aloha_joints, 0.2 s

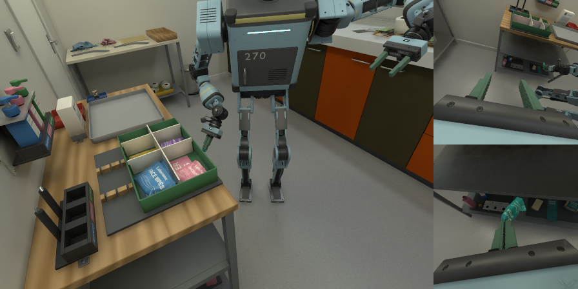R joints -17 23 -22 112 -50 -56 -87, 215 -323 591, 57 -41 -71, -58 -81 0, 2. L joints 74 113 -58 125 -27 44 -73, 374 369 1036, 42 -71 -57, -85 -52 2, 59. Torso joints 413. Base. Camera 1217 -92 1352, -80 -13 -59, -10 99 -9
[1.296, 1.974, -1.011, 2.188, -0.474, 0.772, -1.266, 0.54, -0.301, 0.404, -0.376, 1.958, -0.873, -0.971, -1.513, 0.02, 0.413, 0.000, 0.000, 0.000]

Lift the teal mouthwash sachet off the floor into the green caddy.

[1.297, 1.976, -1.010, 2.189, -0.474, 0.772, -1.266, 0.54, -0.301, 0.404, -0.376, 1.960, -0.873, -0.972, -1.513, 0.01, 0.413, 0.000, 0.000, 0.000]
